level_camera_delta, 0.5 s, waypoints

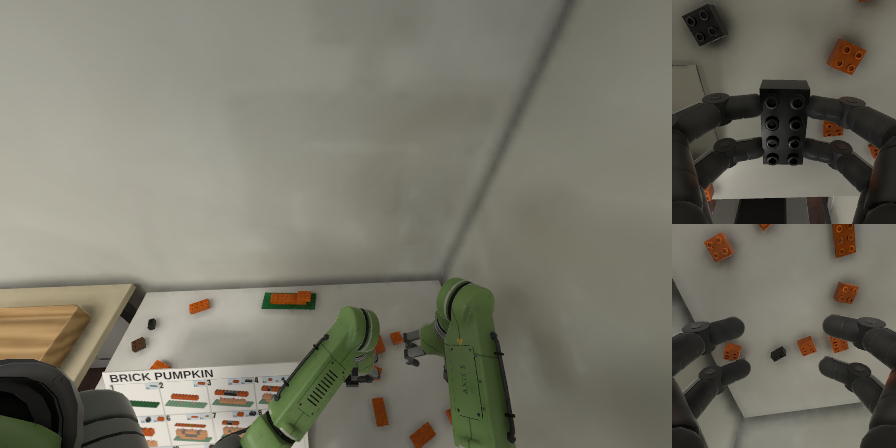R 226 672 240, 0 100 0, -99 0 13, 55, tips 18 -35 135, 18 35 135, -18 35 135, -18 -35 135. L 41 762 235, 1 100 -1, 100 -1 -1, 26, tips 18 21 130, 18 -21 130, -18 -21 130, -18 21 130. Base. Camera 1611, 0 69 73, 100 0 0

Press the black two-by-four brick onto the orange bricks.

R500500500500500500501t500500500i500501500m500501500r500499500 L448475626501429502485t500486493i500521489m500521490r500480489 B500500500
